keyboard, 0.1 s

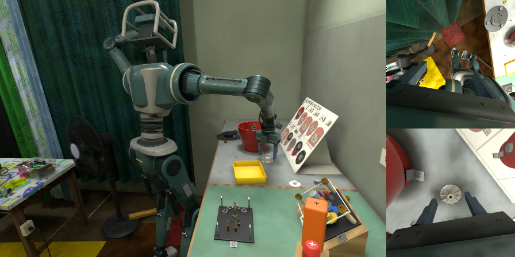R 338 506 1056, -1 100 0, 73 1 -68, 66. L -213 18 1500, 0 100 0, 69 0 -73, 110. Base. Camera 541, -2 30 95, 100 8 0

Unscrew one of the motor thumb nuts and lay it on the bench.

R> a1 r23 w2 e1
